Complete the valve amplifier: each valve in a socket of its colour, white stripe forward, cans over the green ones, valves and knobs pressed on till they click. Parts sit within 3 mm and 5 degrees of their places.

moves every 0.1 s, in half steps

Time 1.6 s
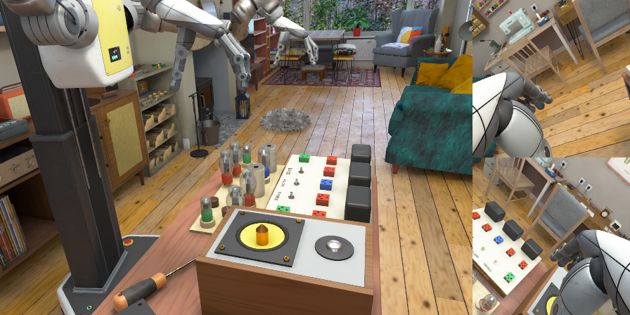C524 R485531409500600500600500491104t509490633i525612635m507613635r489613631e386435414 L545547549500600500400500509104t509510633i525388635m507387635r489387631e488529629

R497498502 L497498502
R497492502 L497494502
R497480502e506484498 L498482501e501484497
R497466502e508468497 L498464501e501466497
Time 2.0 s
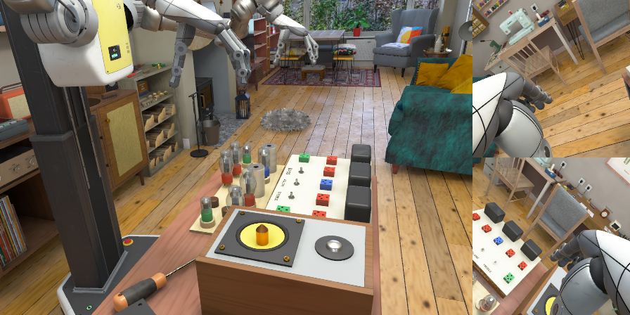C524 R486528409500600500600500491104t509490633i525612635m507613635r489613631e386433414 L545544549500600500400500509104t509510633i525388635m507387635r489387631e488528629

R497452502e507456500 L497452502e501456497
R497444502e502454503 L498446504e503452498
R497444502e502456503 L498446504e503452498
R497454502e504460499 L497454502e501458497
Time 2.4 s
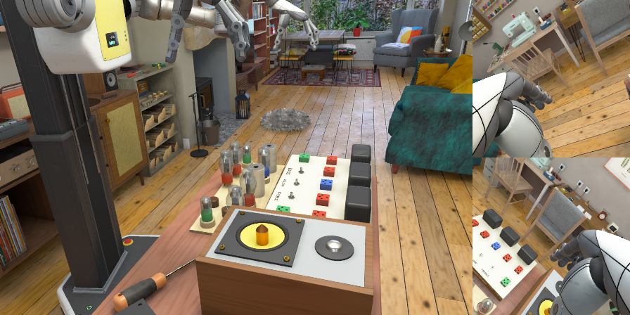C524 R485517409500600500600500491104t509490633i525612635m507613635r489613631e386423415 L545533549500600500400500509104t509510633i525388635m507387635r489387631e488517629

R499458503e508462497 L498460501e501462497
R499460503e508462497 L498460501e501462497
R497460502e506460498 L497460502e500460500
R495460503e508462497 L498462504e500462500
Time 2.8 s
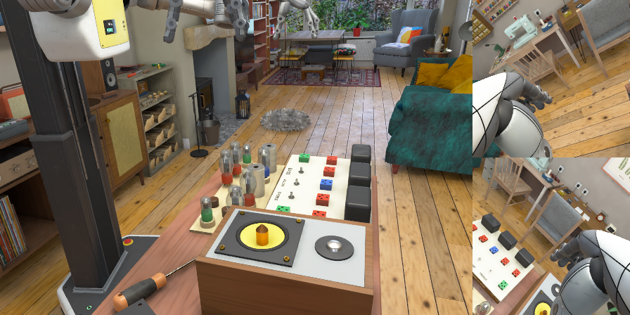C524 R485509409500600500600500491104t509490633i525612635m507613635r489613631e386415415 L545525549500600500400500509104t509510633i525388635m507387635r489387631e488509629

R497466502e511464495 L498470504e497466499
R497482502e511480495 L497484502e497480499
hold
hold
